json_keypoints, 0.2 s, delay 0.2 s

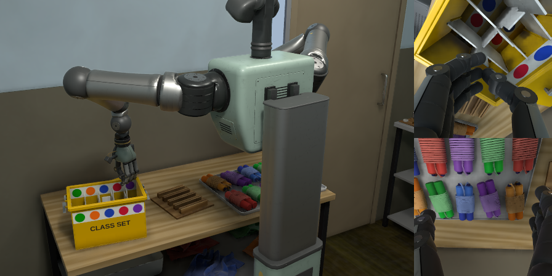R 461 -331 276, 0 0 -100, 0 100 0, 126, tips 0 -75 145, 23 74 147, 0 74 147, -23 74 147. L 485 296 221, 2 -1 -100, 93 36 2, 0, tips 0 7 145, 23 -6 146, 0 -7 147, -23 -6 146. Base. Camera -979 905 963, 78 -53 -35, -56 -83 -1
{"right": {"points": [460.9, -331.1, 396.1, 460.6, -404.1, 276.1, 460.7, -258.0, 276.1], "thumb": [0.0, -75.3, 145.1], "index": [23.0, 73.6, 146.7], "middle": [0.0, 73.6, 146.7], "ring": [-23.0, 73.6, 146.7]}, "left": {"points": [482.5, 297.4, 340.6, 494.5, 299.8, 220.8, 475.8, 292.7, 220.5], "thumb": [0.0, 7.0, 145.2], "index": [23.0, -5.8, 145.7], "middle": [0.0, -7.0, 147.4], "ring": [-23.0, -5.8, 145.7]}, "base": [0.0, 0.0, 0.000]}

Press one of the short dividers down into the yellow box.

{"right": {"points": [460.8, -331.1, 396.1, 460.5, -404.1, 276.1, 460.6, -258.0, 276.1]}, "left": {"points": [484.4, 297.3, 340.8, 495.3, 299.3, 220.9, 475.9, 294.3, 220.7], "thumb": [0.0, 2.6, 143.3], "index": [23.0, -6.5, 145.6], "middle": [0.0, -3.3, 146.1], "ring": [-23.0, -6.5, 145.6]}, "base": [-0.1, 0.0, 0.000]}
